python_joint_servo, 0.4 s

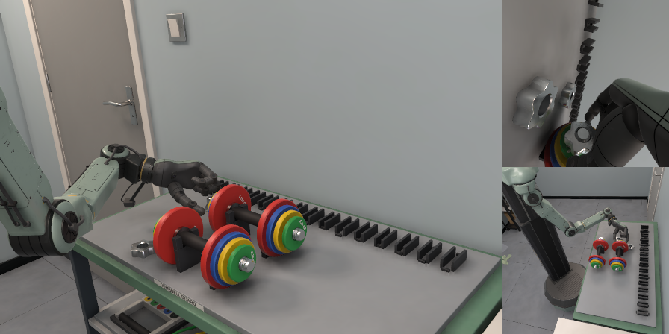R joints -74 18 79 -71 -89 7, 443 402 86, 56 -72 -41, 79 61 1, 43, tips 19 13 148, 19 98 150, 8 53 89, -13 48 80. Torso joints 668. Base. Camera 387 -696 554, 13 93 -33, 98 -17 -8
arm.servo_j([-1.287, 0.320, 1.383, -1.243, -1.559, 0.128])
arm.gripper.move(0.043)
arm.move_thumb(0.019, 0.013, 0.148)
arm.move_index(0.019, 0.098, 0.150)
arm.move_middle(0.008, 0.053, 0.089)
arm.move_ring(-0.013, 0.048, 0.080)
torso.move(0.668)
base.move(0.000, 0.000, 0.000)

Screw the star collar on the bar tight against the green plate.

arm.servo_j([-1.243, 0.403, 1.353, -1.068, -1.659, -0.141])
arm.move_thumb(0.020, 0.014, 0.149)
arm.move_index(0.020, 0.099, 0.150)
